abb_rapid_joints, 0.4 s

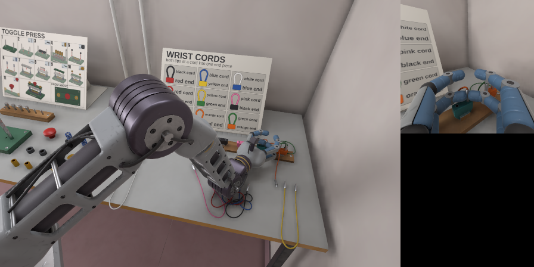R joints -5 55 100 -15 -66 96, 1116 126 70, 95 31 1, 31 -95 0, 17, tips 18 -11 141, 18 21 145, -18 8 131, -18 -9 131. Torso joints 300. Camera 601 -259 622, 38 63 -67, 87 -49 3
MoveAbsJ [-4.9,54.9,99.8,-14.5,-65.7,96.0], vmax, fine, tool0;
g_MoveTo 16.6;
Set_thumb [18.4,-11.3,141.1];
Set_index [18.4,21.3,144.6];
Set_middle [-18.4,8.5,130.8];
Set_ring [-18.4,-8.6,130.6];
Set_torso [299.6];

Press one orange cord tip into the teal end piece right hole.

MoveAbsJ [-4.9,56.4,99.3,-14.4,-66.1,95.8], vmax, fine, tool0;
g_MoveTo 16.3;
Set_index [18.4,20.5,143.8];
Set_middle [-18.4,-18.3,108.4];
Set_ring [-18.4,18.8,108.1];
